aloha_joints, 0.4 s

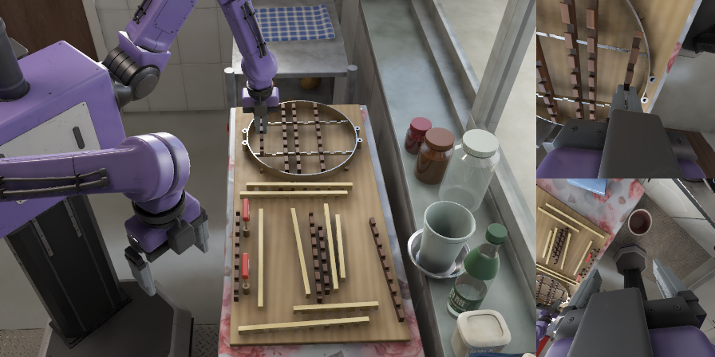R joints 132 6 62 60 98 116 -173, 540 -21 390, 0 0 -100, 0 -100 0, 94. L joints 166 31 -67 129 11 -20 -117, 170 548 73, 0 1 -100, -71 -70 -1, 9. Torso joints 768. Base. Camera 971 -264 1074, -48 50 -73, 73 68 -1
[2.893, 0.538, -1.175, 2.248, 0.199, -0.347, -2.046, 0.09, 2.301, 0.097, 1.079, 1.048, 1.716, 2.017, -3.013, 1.00, 0.768, 0.000, 0.000, 0.000]

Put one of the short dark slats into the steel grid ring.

[2.874, 0.609, -1.168, 2.215, 0.182, -0.305, -2.060, 0.00, 2.306, 0.088, 1.083, 1.050, 1.716, 2.019, -3.005, 1.00, 0.768, 0.000, 0.000, 0.000]
